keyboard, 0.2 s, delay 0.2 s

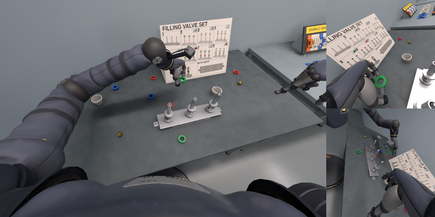R 439 280 235, 0 100 0, -92 0 40, 69, tips 15 -12 123, 15 101 125, 6 44 74, -10 40 66, -22 40 59. L 88 364 397, 31 94 -14, -40 0 -92, 19, tips 16 -23 107, 17 -69 108, 6 -45 63, -10 -43 56, -22 -42 51. Base. Camera 504, 0 83 55, 100 0 0

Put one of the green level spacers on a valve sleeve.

L> d40 r9 s20 e7 x15
